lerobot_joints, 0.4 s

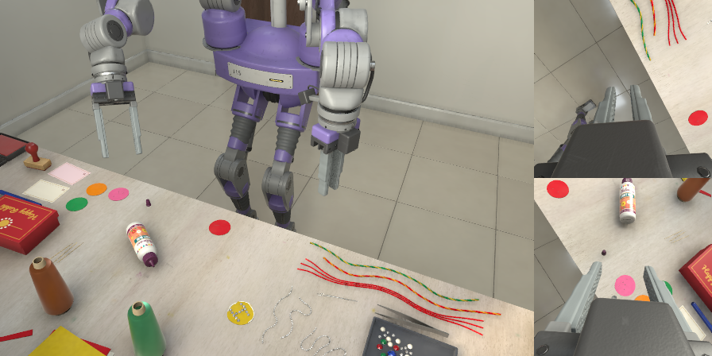R joints -7 37 115 23 52 -57, 662 -9 113, 47 39 -80, 77 -62 15, 54. L joints 21 46 100 3 83 44, 580 412 108, -1 0 -100, 91 -42 -1, 18. Torso joints 284. Camera 1184 557 598, -72 -33 -61, -42 91 1
{"right_j1.pos": -7.2, "right_j2.pos": 37.2, "right_j3.pos": 115.2, "right_j4.pos": 23.4, "right_j5.pos": 52.0, "right_j6.pos": -56.7, "right_grip.pos": 68, "left_j1.pos": 20.9, "left_j2.pos": 45.6, "left_j3.pos": 99.8, "left_j4.pos": 2.7, "left_j5.pos": 82.8, "left_j6.pos": 43.8, "left_grip.pos": 23, "t1.pos": 284.1}

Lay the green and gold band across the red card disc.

{"right_j1.pos": -5.5, "right_j2.pos": 41.8, "right_j3.pos": 116.1, "right_j4.pos": 30.2, "right_j5.pos": 51.4, "right_j6.pos": -68.2, "right_grip.pos": 64, "left_j1.pos": 20.4, "left_j2.pos": 60.5, "left_j3.pos": 93.6, "left_j4.pos": 2.6, "left_j5.pos": 82.7, "left_j6.pos": 59.8, "left_grip.pos": 16, "t1.pos": 284.1}
